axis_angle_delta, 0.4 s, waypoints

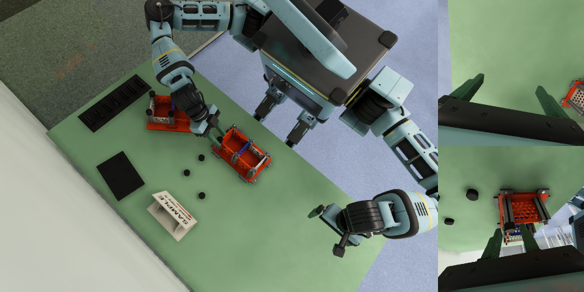R 424 -77 98, -17 62 -77, -96 -26 0, 38. L 439 385 152, 0 0 -100, 0 -100 0, 110. Base. Camera 799 163 1028, -34 -21 -91, -67 74 8

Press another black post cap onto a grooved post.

right position: 0.1 -0.1 1.1; rotation: -0.65 -0.27 0.71 2.6
left position: 0.0 0.0 0.0
base: 0.0 0.0 0.0
